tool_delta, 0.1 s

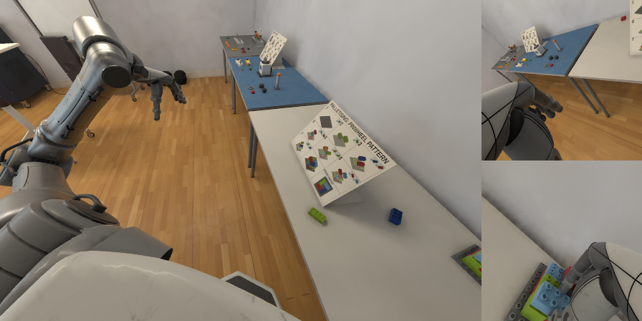R 797 595 98, 0 100 0, 95 0 31, 13, tips 15 30 134, 16 71 135, 7 48 68, -11 47 60. L -241 300 510, 0 100 0, -40 0 -91, 104, tips 9 10 133, 25 -112 135, 7 -113 135, -11 -113 131. Base. Camera 666, 0 75 67, 100 0 0

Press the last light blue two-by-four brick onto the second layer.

R501497501500500500487t503538484i508463483m500500500r500500500 L500500500500500500500 B500500500
